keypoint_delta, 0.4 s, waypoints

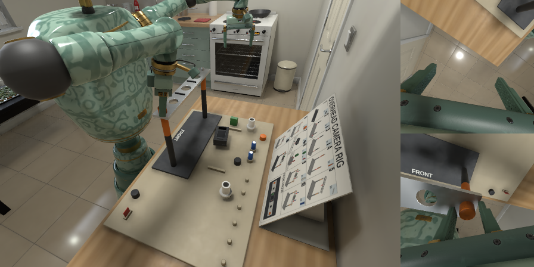R -136 343 537, -20 98 -3, 13 0 -99, 41. L 165 310 1025, 1 100 7, -100 1 4, 110. Base. Camera 632, -3 64 77, 100 5 0

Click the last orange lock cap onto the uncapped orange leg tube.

R499494500501499500501499500 L501503494541501498461501503 B500500500
